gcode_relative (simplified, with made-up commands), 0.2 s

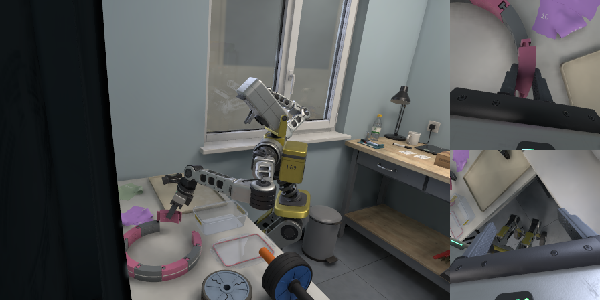R 240 -267 329, 38 40 -83, 37 -89 -26, 110. L 363 459 80, 43 10 -90, 23 -97 0, 26. Base. Camera -124 1368 705, 27 -91 -32, -95 -31 6

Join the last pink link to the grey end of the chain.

T2 G91 G1 X0.2 Y-0.1 Z-7.5 A0.0 B0.0 C0.0 S0.0
